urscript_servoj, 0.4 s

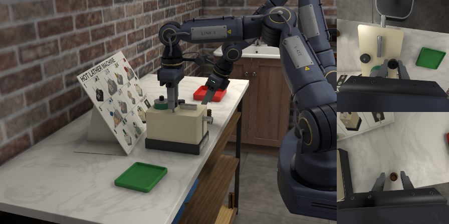R joints -26 20 -32 118 -29 20 26, 474 -247 88, 42 -4 -91, -10 -99 0, 42. L joints -62 70 -86 75 50 87 170, 515 35 165, 0 0 -100, -3 100 0, 26. Torso joints 511. Base. Camera 132 1123 555, 32 -88 -34, -94 -34 -3
servoj([-0.4623, 0.3559, -0.5524, 2.0675, -0.5143, 0.3480, 0.4574]) # right
rq_move(157) # right
servoj([-1.0887, 1.2265, -1.4929, 1.3042, 0.8806, 1.5180, 2.9713]) # left
rq_move(195) # left
set_torso([0.511])
set_base([0.000, 0.000, 0.0000])

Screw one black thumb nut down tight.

servoj([-0.4609, 0.3600, -0.5526, 2.0680, -0.5142, 0.3433, 0.4580]) # right
servoj([-1.0838, 1.2009, -1.4227, 1.3310, 0.8379, 1.4499, 2.5555]) # left
rq_move(209) # left
set_torso([0.512])
set_base([0.000, 0.000, -0.0002])
